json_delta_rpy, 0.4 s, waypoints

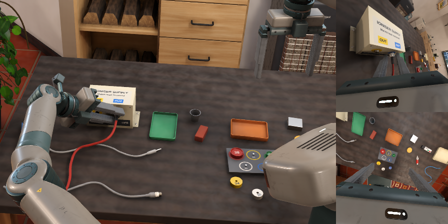R 700 -173 313, 0 0 -100, 0 -100 0, 128. L 882 247 61, 38 -76 -54, -11 -61 78, 31. Camera -367 334 1015, 79 -16 -60, -16 -99 5

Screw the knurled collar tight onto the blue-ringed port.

{"right": {"position": {"x": -0.1, "y": -0.4, "z": 0.0}, "rotation": {"roll": 0.1, "pitch": 0.0, "yaw": 0.0}}, "left": {"position": {"x": 0.9, "y": -1.6, "z": -2.1}, "rotation": {"roll": -11.5, "pitch": 1.8, "yaw": -0.9}}}
